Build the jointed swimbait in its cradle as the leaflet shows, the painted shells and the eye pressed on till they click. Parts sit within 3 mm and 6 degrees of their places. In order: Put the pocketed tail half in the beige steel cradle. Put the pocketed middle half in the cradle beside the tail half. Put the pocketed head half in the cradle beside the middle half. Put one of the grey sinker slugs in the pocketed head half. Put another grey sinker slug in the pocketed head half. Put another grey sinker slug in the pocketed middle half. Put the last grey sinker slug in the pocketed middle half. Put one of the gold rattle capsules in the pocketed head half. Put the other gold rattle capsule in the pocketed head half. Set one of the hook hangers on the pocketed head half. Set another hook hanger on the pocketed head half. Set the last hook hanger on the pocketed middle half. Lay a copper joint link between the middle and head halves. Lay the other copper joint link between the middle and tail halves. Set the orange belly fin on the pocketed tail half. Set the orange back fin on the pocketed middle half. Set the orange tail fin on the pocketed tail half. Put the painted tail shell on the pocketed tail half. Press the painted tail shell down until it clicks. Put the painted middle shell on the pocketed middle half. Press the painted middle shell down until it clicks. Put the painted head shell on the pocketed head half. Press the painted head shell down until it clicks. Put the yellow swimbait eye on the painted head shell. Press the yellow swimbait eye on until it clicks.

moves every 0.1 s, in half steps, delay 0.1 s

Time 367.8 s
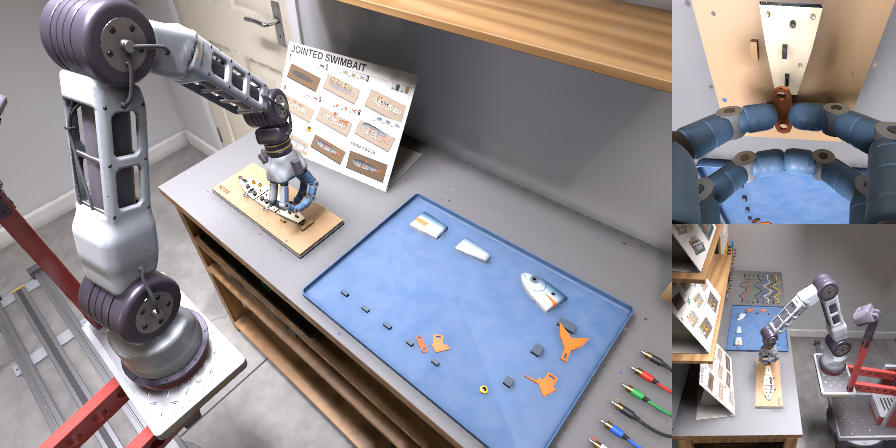C546 R461682443515597480566505575006t518489631i518511631m482506629r482494629e415556399

R419502589507508502500
R431514575507506502500
R447528557507504502500
R469534534
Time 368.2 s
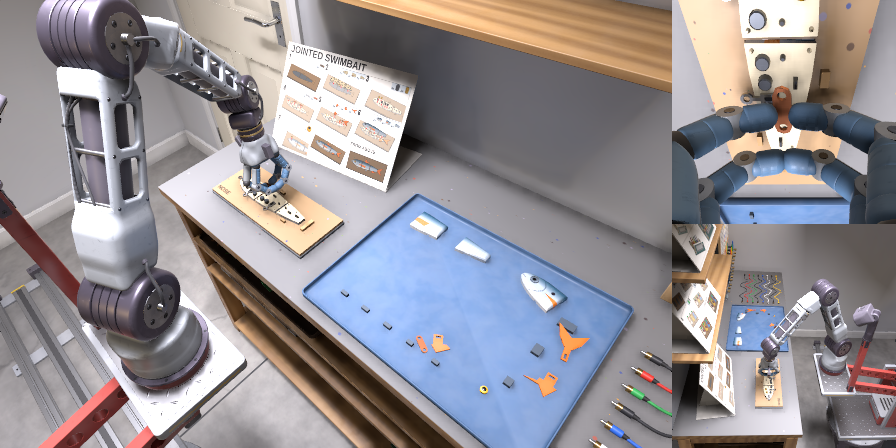C546 R442683464514598484570501571006t518489631i518511631m482506629r482494629e410558408

R487534515t500504497m500497498
R497522506t500504498i500494497r500503499
Rt500503499i500496498m500499500r500501500
hold
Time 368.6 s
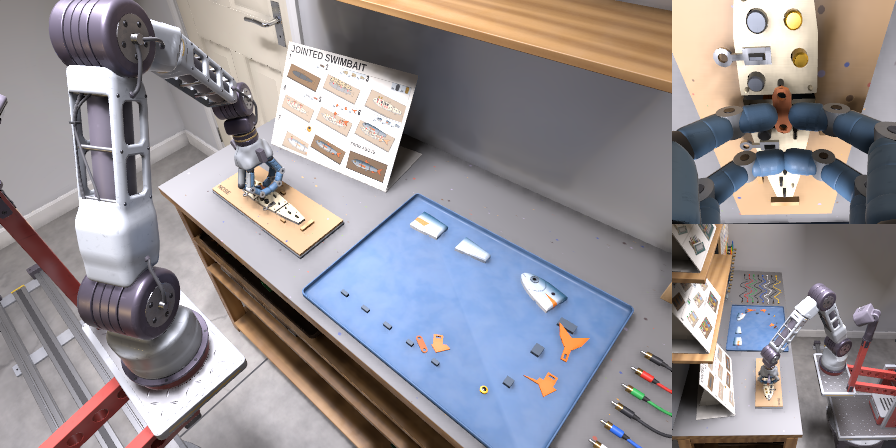C546 R438690468513598486571500570006t518489631i518511631m482506629r482494629e409561414

Rt500503498
R500500500500502500500m500498499
R499500499503504500500
R497502497504506502500
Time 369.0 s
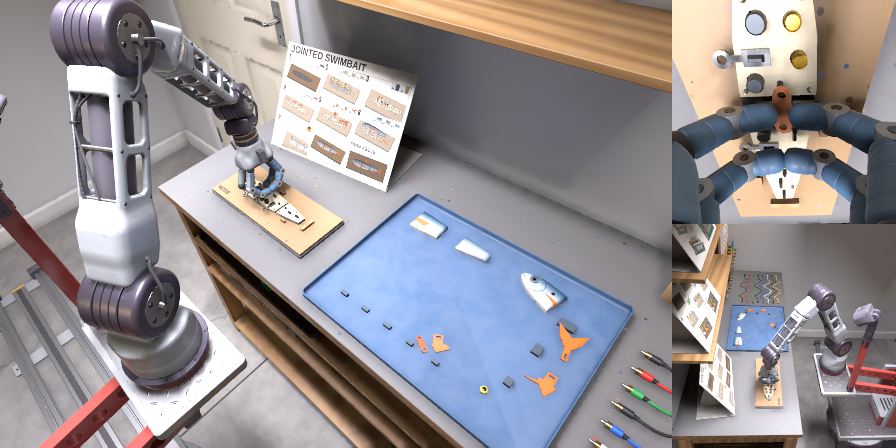C546 R438690469513598486572500570006t518489631i518511631m482506630r482493630e410561414

R497504497
R500506500
R500506500
R500506500
